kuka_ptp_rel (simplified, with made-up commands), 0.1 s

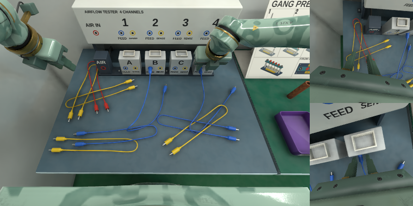R joints 103 37 -114 96 -129 70 -131, 583 -193 73, 35 0 -94, 0 -100 0, 26. L joints 119 65 -114 123 100 -78 70, 491 281 173, 37 -8 -93, -21 -98 0, 33. Torso joints 288. Base. Head 0 59. Camera 155 0 507, 51 0 -86, 0 -100 0

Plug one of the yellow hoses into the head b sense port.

R: PTP_REL {A1 2.71, A2 2.92, A3 -0.10, A4 3.24, A5 0.87, A6 1.64, A7 -1.34}
L: PTP_REL {A1 -2.94, A2 -2.80, A3 0.47, A4 -1.26, A5 -3.14, A6 3.29, A7 -2.16}
